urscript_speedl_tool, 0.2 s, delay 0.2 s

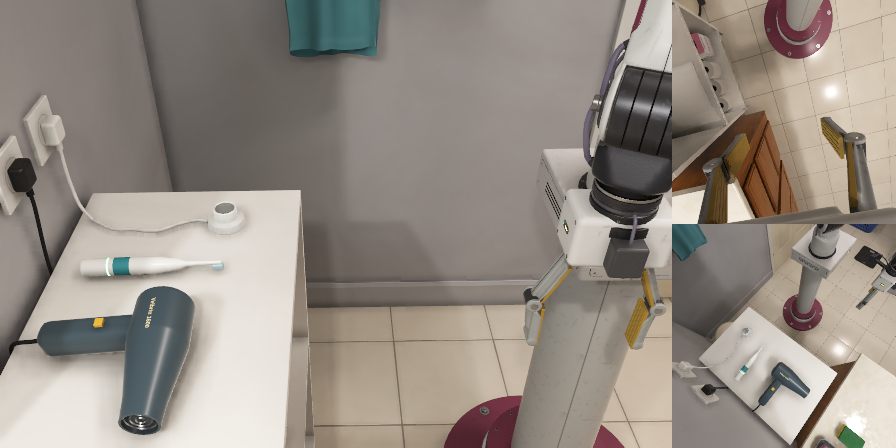R 275 560 533, -1 100 -1, 100 1 -5, 104. Camera 684, -1 60 80, 100 1 0

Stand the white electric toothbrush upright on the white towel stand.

speedl(in_tool([0.043, -0.213, 0.019, 0.13, -0.08, 0.68]), a=5)
rq_move(130)
